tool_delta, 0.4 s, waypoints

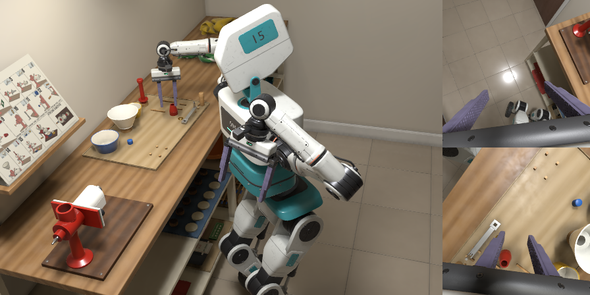R -323 1148 2060, -3 99 -14, -99 -5 -15, 52. L -4 941 1163, -26 96 -13, -82 -15 56, 128. Base. Camera 1264, -4 56 82, 100 7 0

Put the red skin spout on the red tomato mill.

R419480496505485502500 L500500500 B500500500
